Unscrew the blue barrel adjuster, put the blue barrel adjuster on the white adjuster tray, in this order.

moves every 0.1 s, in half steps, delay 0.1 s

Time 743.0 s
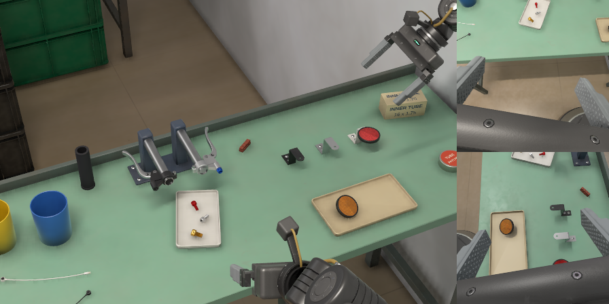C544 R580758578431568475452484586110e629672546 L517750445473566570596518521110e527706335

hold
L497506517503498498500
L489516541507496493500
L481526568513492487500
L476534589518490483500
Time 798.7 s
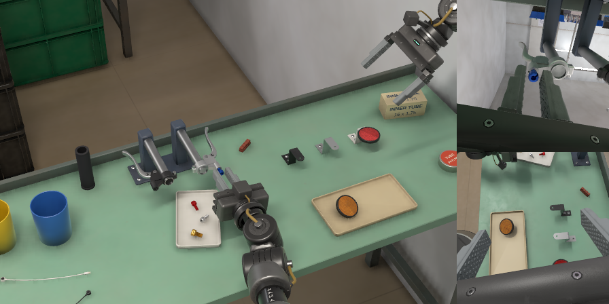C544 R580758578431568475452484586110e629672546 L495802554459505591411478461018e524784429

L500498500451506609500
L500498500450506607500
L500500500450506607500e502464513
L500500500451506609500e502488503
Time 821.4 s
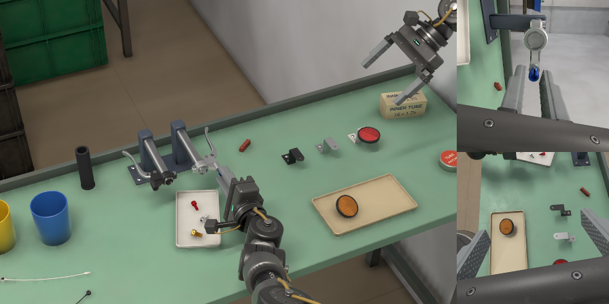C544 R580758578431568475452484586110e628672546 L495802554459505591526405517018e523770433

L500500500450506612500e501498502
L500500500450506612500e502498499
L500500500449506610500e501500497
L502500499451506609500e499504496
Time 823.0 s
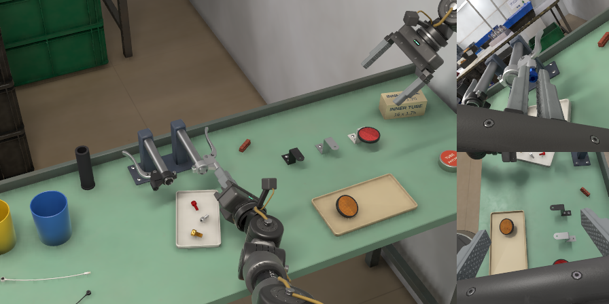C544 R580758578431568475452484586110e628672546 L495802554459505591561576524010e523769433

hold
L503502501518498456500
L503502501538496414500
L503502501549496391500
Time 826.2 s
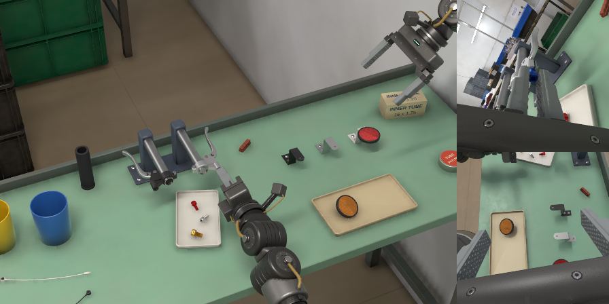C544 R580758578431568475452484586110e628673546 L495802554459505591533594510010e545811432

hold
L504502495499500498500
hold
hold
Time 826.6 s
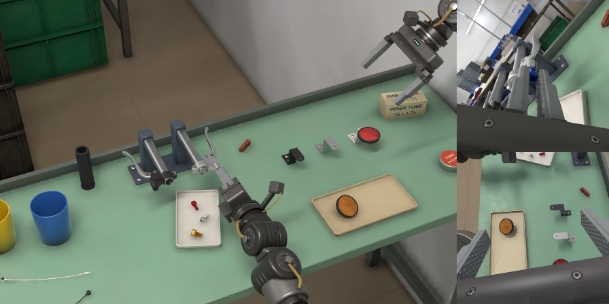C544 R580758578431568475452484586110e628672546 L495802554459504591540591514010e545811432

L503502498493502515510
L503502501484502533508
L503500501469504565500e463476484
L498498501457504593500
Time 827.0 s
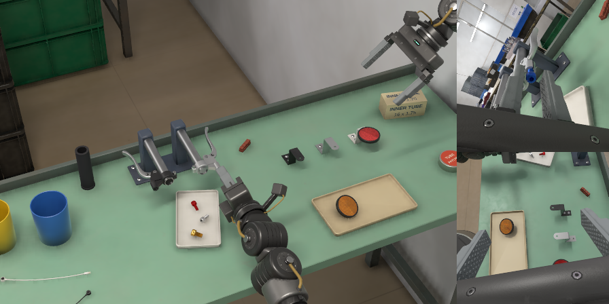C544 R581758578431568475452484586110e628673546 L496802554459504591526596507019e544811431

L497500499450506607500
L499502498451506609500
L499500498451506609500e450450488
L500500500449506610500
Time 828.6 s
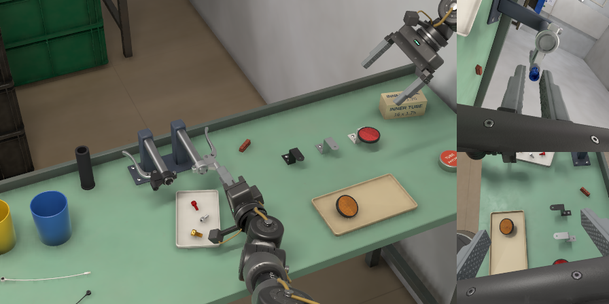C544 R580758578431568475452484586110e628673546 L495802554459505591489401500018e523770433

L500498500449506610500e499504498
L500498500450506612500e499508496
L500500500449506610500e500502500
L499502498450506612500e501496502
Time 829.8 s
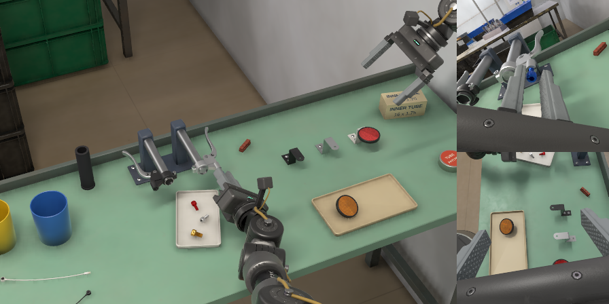C544 R580758578431568475452484586110e628673546 L495802554459505591566571525018e523769433

hold
L500500500500500500481
hold
hold
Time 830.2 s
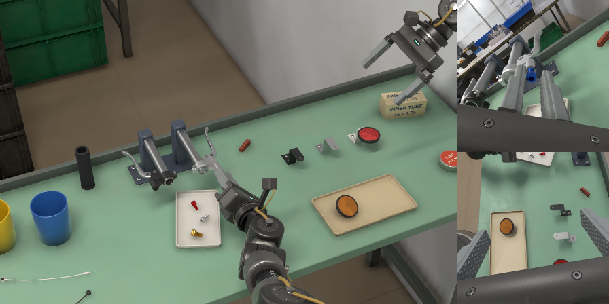C544 R580758578431568475452484586110e628673546 L495802554459505591561575524015e523769433

hold
hold
hold
L503502501518498456500
L503502501538496414500
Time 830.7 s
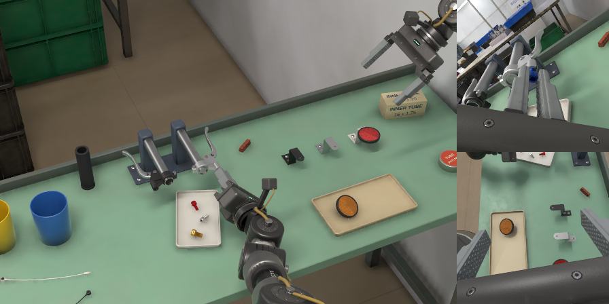C544 R580758578431568475452484586110e628672546 L495802554458505591567569527010e523770433

L503502501549496391500
L503502501551496390500
L503502501550494388500
L503502501550494388500
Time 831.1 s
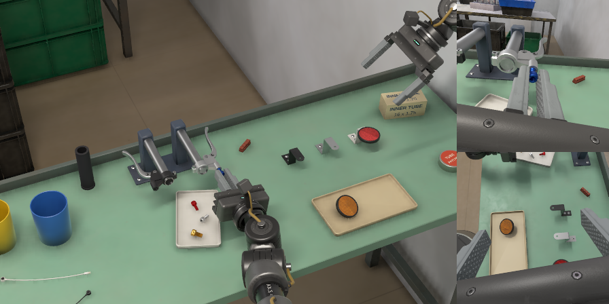C544 R580758577431568475452484586110e628673546 L495802554459505591591504541010e523780429

L503502501550494388500
L503502501550494388500
L503502501550494388500
L503502501551494387500
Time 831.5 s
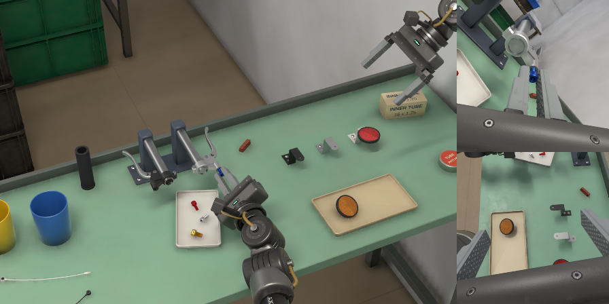C544 R580758578431568475452484586110e628673546 L495802554459505591563429532010e527793427

L503502501550494386500
L503500501550494388500
L504500502548494390500
L504500502550494388500
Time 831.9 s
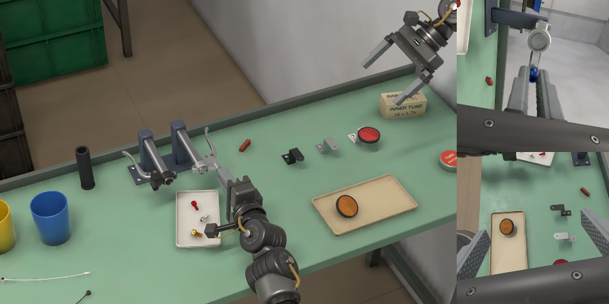C544 R580758578431568475452484586110e628673546 L495802554459504591493400502010e536804428

L503500501550494388500
L503500501550494388500e533518513
L503500501549494387500e515508507
L503500501550496388500e503500501
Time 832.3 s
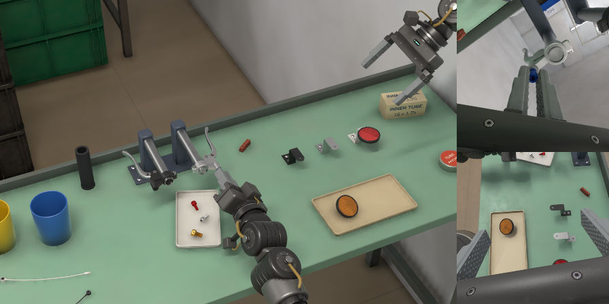C544 R580758578431568475452484586110e628672546 L495802553459505591423446468010e545811432

L503500501551496387500e500500500
L503500501551494387500e497498499
L503500501550494388500e500500500
L503500501548494390500e500500500
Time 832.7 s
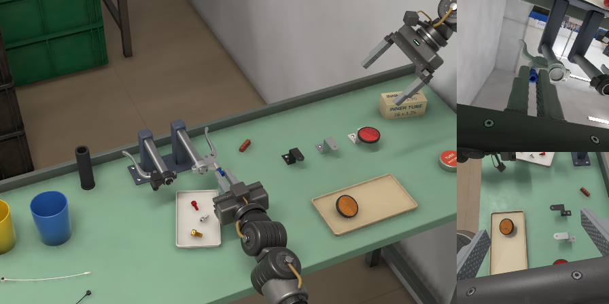C544 R580758578431568475452484586110e628672546 L495802554459505591411517459010e545811432

L503500501550494388500e497500499
L503500501551494390500e500500500
L501500502551494390500e503500501
L501500502550494388500e500498500
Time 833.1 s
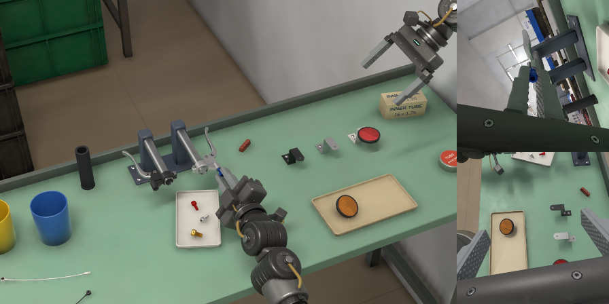C544 R580758578431568475452484586110e628673546 L495802554459505591453584474010e545811432

L501500502550494388500e497498499
L502500499548494392500e503502501
L503500498537496416500e504504499
L504502495523498445500e502506496
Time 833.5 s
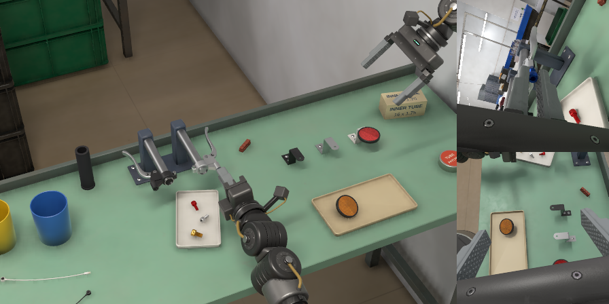C544 R580758578431568475452484586110e628672546 L495802553459505591523597505010e545811432

L504502495511500473500
hold
hold
L504502495499500498500
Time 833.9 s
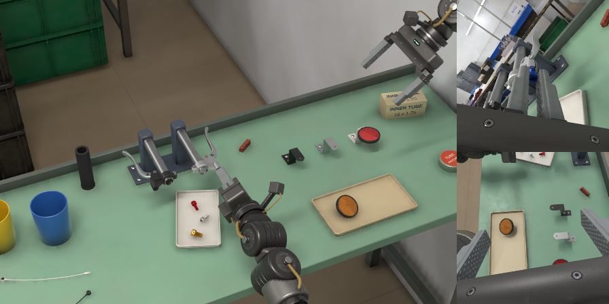C544 R580758578431568474452484586110e628672546 L495802553459504591539591513010e546811432

hold
L505502497495500506510
L503502498489502522508
L503500501477504547500
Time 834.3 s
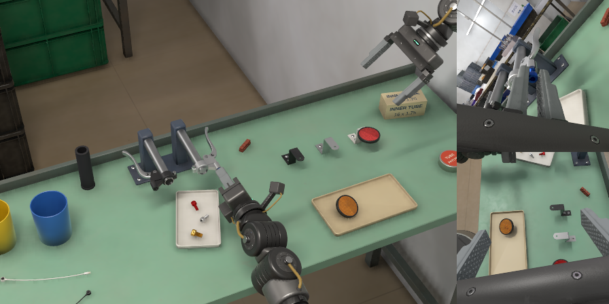C544 R580758578431568474452484586110e628672546 L496802554459505591537592512019e546811432

L497498499464504578500e454472483
L498500501454504599500
L497500499449506610500
L500498500449508610500e448450485
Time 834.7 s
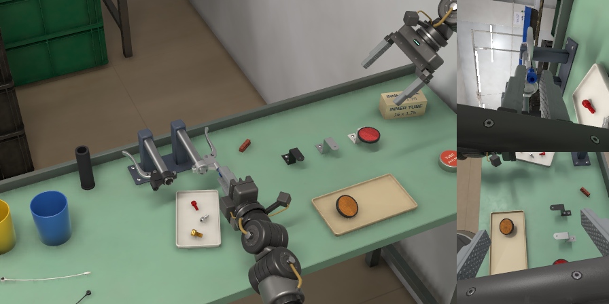C544 R580758578431568475452484586110e628673546 L496802554459505591483598487018e539807429

L500498500450508612500
L499500498450506612500
L500500500451506609500e463440499
L500500500451506609500
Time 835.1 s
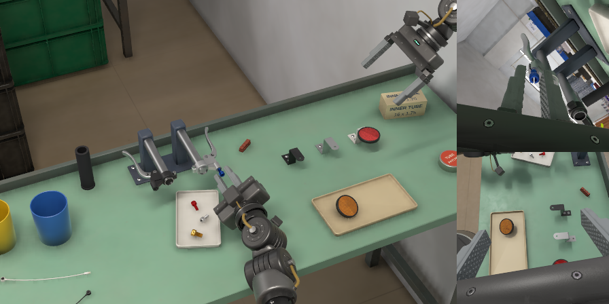C544 R580758578431568475452484586110e628672546 L495802553459505591422549462018e530797427

L500500500451506609500
L500502500451506609500e477432509
L500500500451506609500
L500498500449506610500
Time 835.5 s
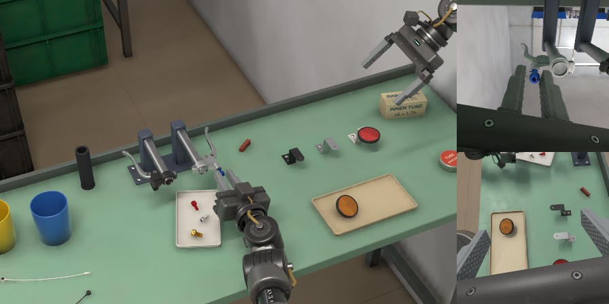C544 R580758578431568475452484586110e628672546 L495802554459505591413469463018e524785428

L502500499451506609500
L502500499451506609500
L499500498451506609500e501458516
L500498500449506610500e500482507
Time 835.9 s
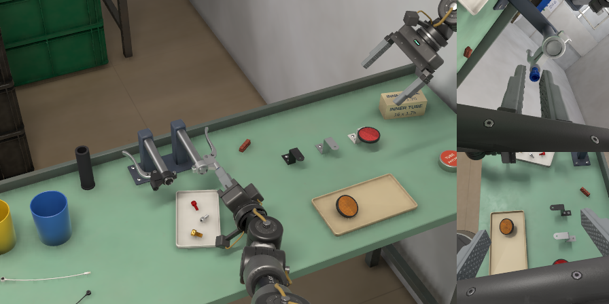C544 R580758578431568475452484586110e628673546 L495802553459505591461409488018e522772431

L500500500449506610500e501490504
L500500500449506610500e500496500
L500498500451506609500e500500500
L500500500451506609500e500506500
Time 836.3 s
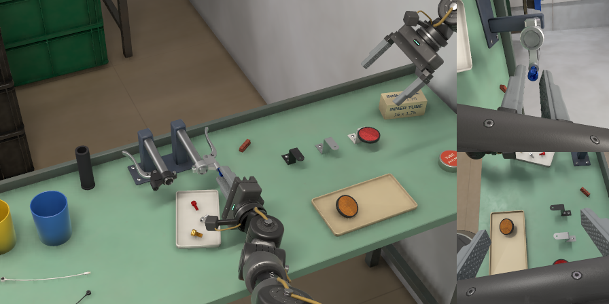C544 R580758578431568475452484586110e628672546 L495802554459505591535409521018e522769433

L500500500450506612500e501502502
L500500500450506612500e501502502
L500500500452506610500e503498501
L499500498451506609500e500498500
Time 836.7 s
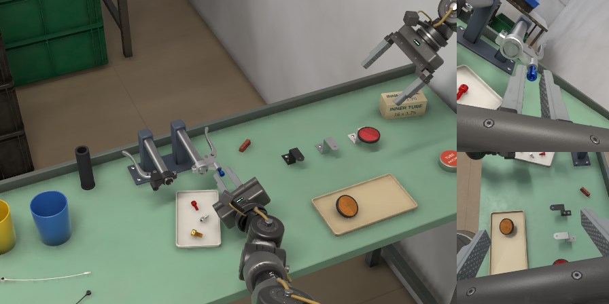C544 R580758578431568475452484586110e628673546 L495802554459505591586469541018e523769433

L501500497449506610500e498502497
L502498499450508612500e498504497
L500500500449508610500e499504498
L500500500461506588500
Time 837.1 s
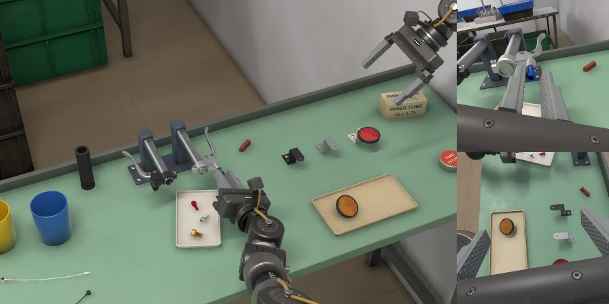C544 R580758578431568475452484586110e628673546 L495802553459505591580549533018e522770432

L500500500480502548500
hold
hold
L500500500500500500482
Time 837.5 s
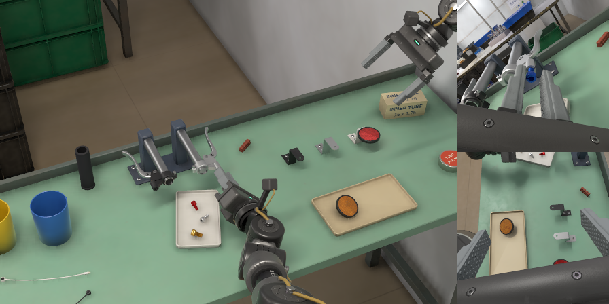C544 R580758578431568475452484586110e628672546 L495802554459505591561575524018e523768433

hold
hold
hold
hold
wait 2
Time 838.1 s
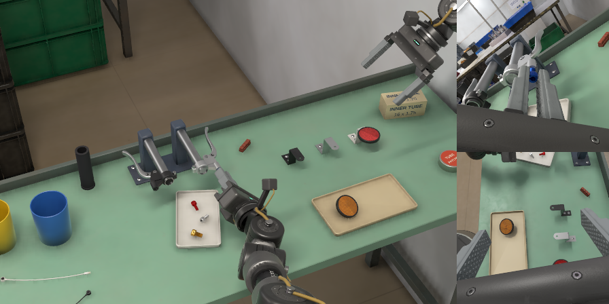C544 R580758578431568475452484586110e628672546 L495802553459504591561575524010e523768433

L502502499
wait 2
L503502501518498456500
L503502501538496414500
L503502501549496391500
L503502501549496391500
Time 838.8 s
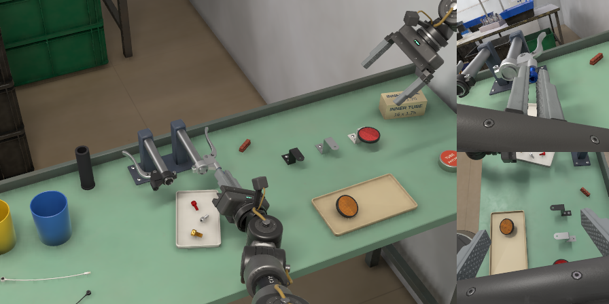C544 R580758577431568475452484586110e628672546 L495802553459505591586535537010e523776430

L503502501550494388500
L503502501550494386500
L503502501550494386500
L503502501551494387500
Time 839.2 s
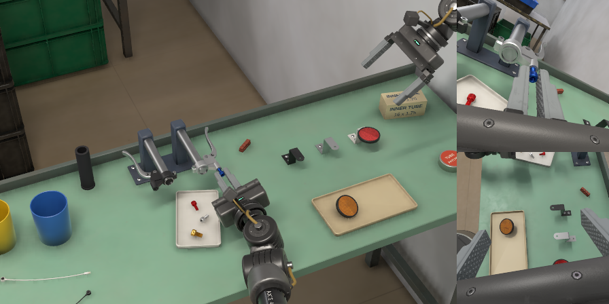C544 R580758577431568475452484586110e628672546 L495802553459505591584463540010e524786428

L503502501550494388500
L503502501550494388500
L503502501548494390500
L503500501550494388500
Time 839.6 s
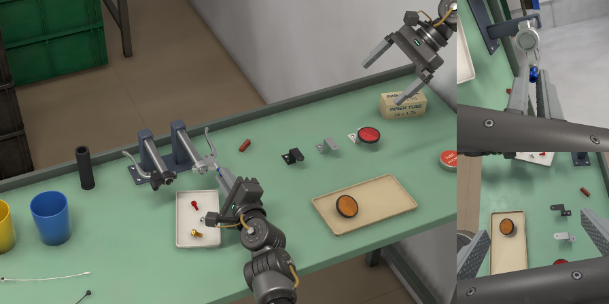C544 R580758578431568475452484586110e628672546 L495802553459505591530406518010e531799427

L503500501550494388500
L504500502550494388500
L504500502550494388500
L503500501548494390500e538522517
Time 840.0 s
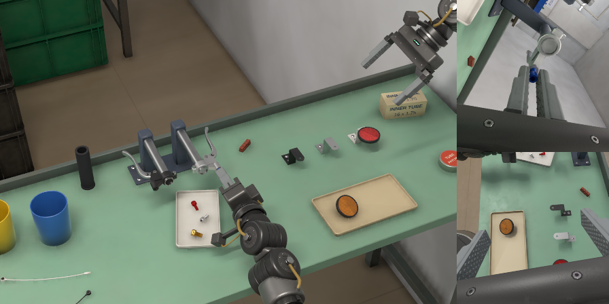C544 R580758578431568475452484586110e628672546 L495802553459504591456411485010e541808429

L503500501550496388500e516508506
L503500501551496387500e500500500
L503500501551496387500e501500502
L503500501549494387500e501500502
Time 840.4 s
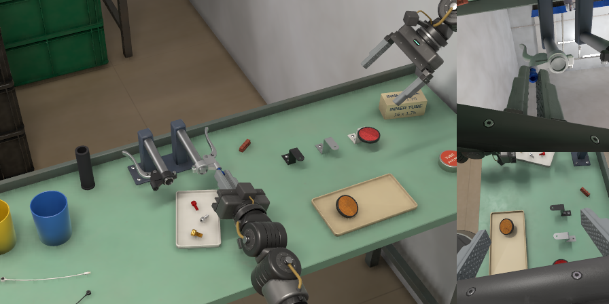C544 R580758578431568475452484586110e628672546 L495802553459504591411475461010e545811431

L503500501549494387500e497500499
L503500501548494390500e496498498
L503500501549496391500e500500500
L503500501551494390500e503500501
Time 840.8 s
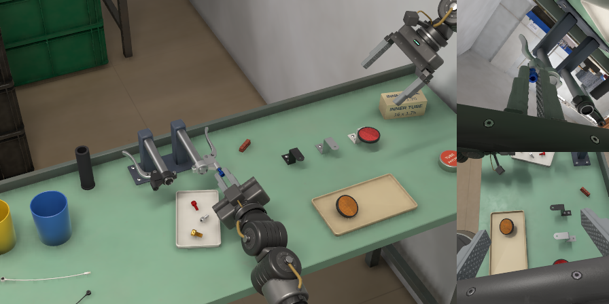C544 R580758578431568475452484586110e628672546 L495802553459505591431563465010e545811431

L503500501551494390500e500500500
L503500501550494388500e500500500
L503500501548494390500e501500502
L503500501546494393500e500500500
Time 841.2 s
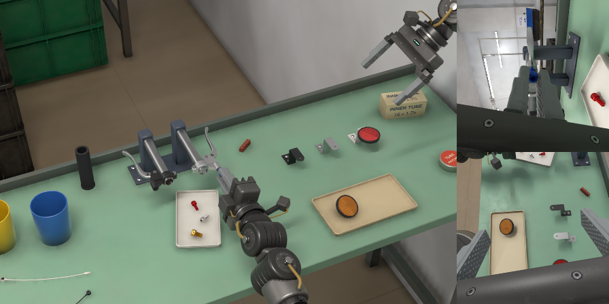C544 R580758578431568475452484586110e628672546 L495802553459505591498600494010e546811432

L503502498536496417500e499502498
L504502495523498445500
L504502495511500473500
hold
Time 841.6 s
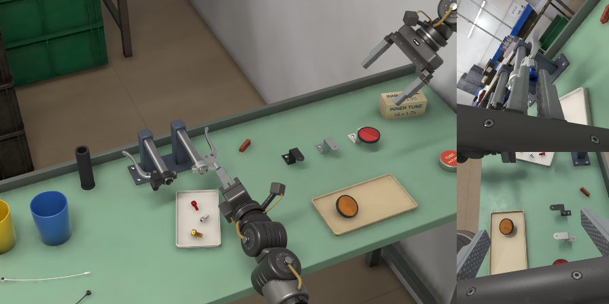C544 R580758578431568474452484586110e628672546 L495802553459504591539591513010e547812432

L504502495499500498500
hold
hold
L503502498492502513510
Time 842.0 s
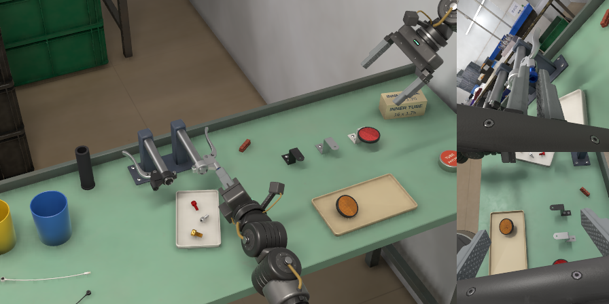C544 R580758578431568474452484586110e628672546 L495802553459504591540591514010e547812432

L504502499484502533508
L503502501469504565500e462480483
L500500500457504593500
L497498499450506607500
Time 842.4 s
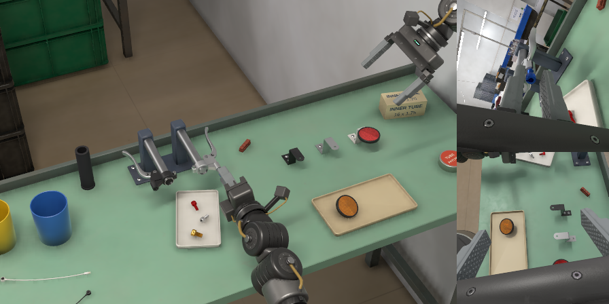C544 R581758578431568475452484586110e628673546 L496802553459505591501600495018e541809429

L499500498449506610500
L499500498449506610500e448448485
L502500499449506610500
L500500500451506609500
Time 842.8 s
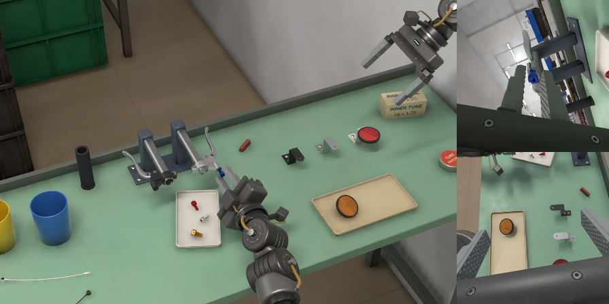C544 R580758578431568475452484586110e628673546 L496802553459505591440574469018e533802427

L500500500451508609500
L500498500449508610500e465434502
L500498500449506610500
L499500498451506609500
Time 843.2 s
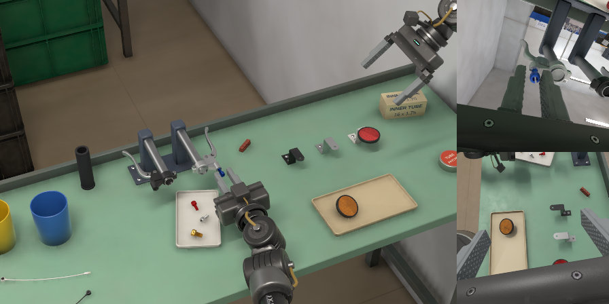C544 R580758578431568475452484586110e628673546 L496802553459505591409489460018e524787427

L500500500451506609500e484430516
L500500500449506610500
L500500500449506610500
L500500500451506609500
